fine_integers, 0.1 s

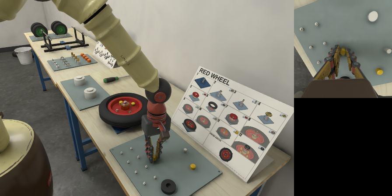R 607 -44 29, 0 0 -100, 99 15 0, 19. Base. Camera 461 -579 612, 18 84 -52, 98 -19 3
60706,-4429,2893,-20422,-23820,14,1857,0,0,0

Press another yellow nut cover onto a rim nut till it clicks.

60266,-2286,5245,-20430,-23833,16,1053,21,2,-4
